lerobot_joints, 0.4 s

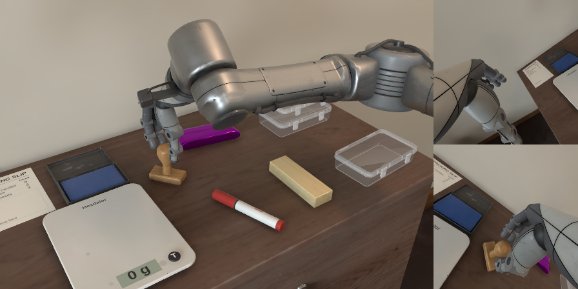R joints 80 26 -64 105 48 -99 86, 653 59 71, 0 0 -100, 100 0 0, 41, tips 14 22 134, 25 79 135, 6 79 135, -11 80 131. L joints 49 87 -6 122 88 -97 46, 532 415 272, 0 0 -100, -100 0 0, 104, tips 9 10 133, 25 -112 135, 6 -113 135, -11 -113 131. Torso joints 545. Camera 32 342 518, 71 -44 -55, -54 -84 -1
{"right_j1.pos": 79.8, "right_j2.pos": 26.4, "right_j3.pos": -63.6, "right_j4.pos": 104.9, "right_j5.pos": 47.8, "right_j6.pos": -98.5, "right_j7.pos": 86.1, "right_grip.pos": 40, "right_thumb_x.pos": 13.8, "right_thumb_y.pos": 21.6, "right_thumb_z.pos": 134.0, "right_index_x.pos": 24.7, "right_index_y.pos": 79.1, "right_index_z.pos": 135.3, "right_middle_x.pos": 6.3, "right_middle_y.pos": 79.1, "right_middle_z.pos": 135.4, "right_ring_x.pos": -11.2, "right_ring_y.pos": 80.1, "right_ring_z.pos": 131.4, "left_j1.pos": 49.2, "left_j2.pos": 87.5, "left_j3.pos": -5.5, "left_j4.pos": 122.3, "left_j5.pos": 87.9, "left_j6.pos": -97.3, "left_j7.pos": 46.2, "left_grip.pos": 100, "left_thumb_x.pos": 8.8, "left_thumb_y.pos": 9.9, "left_thumb_z.pos": 133.1, "left_index_x.pos": 24.9, "left_index_y.pos": -112.5, "left_index_z.pos": 134.8, "left_middle_x.pos": 6.5, "left_middle_y.pos": -112.6, "left_middle_z.pos": 135.3, "left_ring_x.pos": -11.4, "left_ring_y.pos": -113.3, "left_ring_z.pos": 131.3, "t1.pos": 545.1}

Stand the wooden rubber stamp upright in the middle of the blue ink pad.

{"right_j1.pos": 79.1, "right_j2.pos": 26.4, "right_j3.pos": -64.1, "right_j4.pos": 105.1, "right_j5.pos": 46.9, "right_j6.pos": -98.1, "right_j7.pos": 86.3, "right_grip.pos": 26, "right_thumb_x.pos": 15.2, "right_thumb_y.pos": 27.9, "right_thumb_z.pos": 134.0, "right_index_x.pos": 24.7, "right_index_y.pos": 70.7, "right_index_z.pos": 135.3, "right_middle_x.pos": 6.3, "right_middle_y.pos": 70.7, "right_middle_z.pos": 135.4, "right_ring_x.pos": -11.2, "right_ring_y.pos": 71.7, "right_ring_z.pos": 131.4, "left_j1.pos": 49.2, "left_j2.pos": 87.5, "left_j3.pos": -5.5, "left_j4.pos": 122.3, "left_j5.pos": 87.9, "left_j6.pos": -97.3, "left_j7.pos": 46.2, "left_grip.pos": 100, "left_thumb_x.pos": 8.8, "left_thumb_y.pos": 9.9, "left_thumb_z.pos": 133.1, "left_index_x.pos": 24.9, "left_index_y.pos": -112.5, "left_index_z.pos": 134.8, "left_middle_x.pos": 6.5, "left_middle_y.pos": -112.6, "left_middle_z.pos": 135.3, "left_ring_x.pos": -11.4, "left_ring_y.pos": -113.3, "left_ring_z.pos": 131.3, "t1.pos": 545.2}
